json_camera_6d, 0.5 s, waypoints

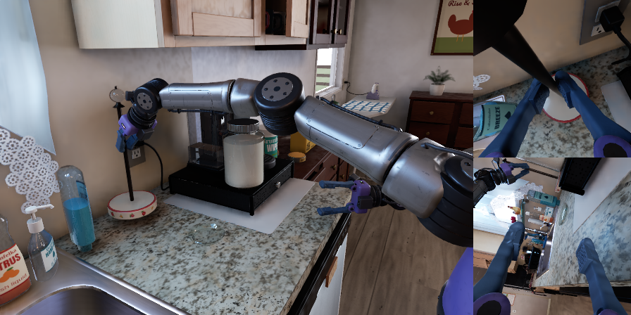R 249 116 902, -100 4 -3, 2 94 34, 70. L -313 -35 889, -55 54 64, 60 -28 75, 10. Camera 496, -2 -94 -34
{"right": {"position": [0.249, 0.116, 0.902], "rotation": [-0.044, -0.337, 0.940, 0.022, 0.941, 0.339], "gripper": 0.070}, "left": {"position": [-0.313, -0.035, 0.889], "rotation": [-0.582, -0.796, 0.168, 0.601, -0.281, 0.749], "gripper": 0.010}}

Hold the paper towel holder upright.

{"right": {"position": [0.250, 0.116, 0.902], "rotation": [-0.044, -0.338, 0.940, 0.021, 0.941, 0.339], "gripper": 0.070}, "left": {"position": [-0.304, -0.041, 0.884], "rotation": [-0.565, -0.806, 0.178, 0.621, -0.272, 0.735], "gripper": 0.000}}
